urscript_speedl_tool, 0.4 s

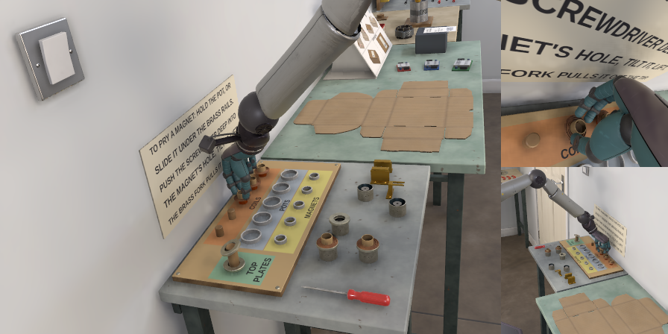R -100 526 949, 0 100 0, -48 0 88, 21, tips 15 28 124, 24 64 125, 6 64 125, -10 40 61, -21 40 55. Base. Camera 554, -7 44 89, 99 15 0

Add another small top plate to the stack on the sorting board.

speedl(in_tool([-0.002, -0.004, -0.035, 0.00, 0.00, -0.02]), a=5)
rq_move(180)
set_thumb([-0.001, 0.000, 0.000])
set_index([0.000, 0.000, 0.000])
set_middle([0.000, 0.004, 0.001])
set_ring([0.001, 0.000, 0.003])
set_little([-0.001, 0.000, 0.001])
set_base([0.000, 0.000, 0.000])
